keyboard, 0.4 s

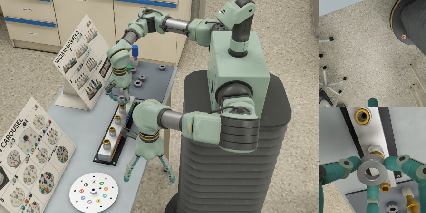R -158 1202 1344, 0 100 0, -50 0 86, 35, tips 0 -27 146, 22 12 146, -21 12 146. L -24 1028 819, 0 100 0, 0 0 100, 142, tips 0 82 147, 71 -41 147, -71 -41 147. Base. Camera 2190, 1 68 73, 100 -1 0

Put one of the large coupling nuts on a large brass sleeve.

R> a21 s84 q16 x15
